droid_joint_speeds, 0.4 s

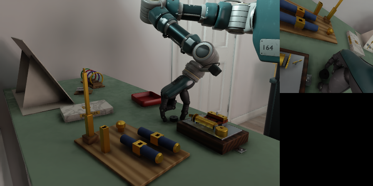R joints 103 41 -129 133 -137 82 -52, 436 -131 854, 0 0 -100, 90 -43 0, 27, tips 15 18 124, 15 76 125, 7 44 68, -10 41 60, -22 40 54. Torso joints 659. Base. Camera 905 354 1143, -55 -79 -29, -82 58 -2

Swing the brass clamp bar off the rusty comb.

[0.22, 0.03, 0.16, 0.09, 0.34, 0.11, -0.07, 0.54, 0.000, -0.022, 0.000, 0.001, 0.026, 0.000, -0.001, -0.001, 0.009, 0.000, -0.002, 0.008, -0.001, -0.002, 0.010, -0.001, 0.000, 0.000, 0.000]
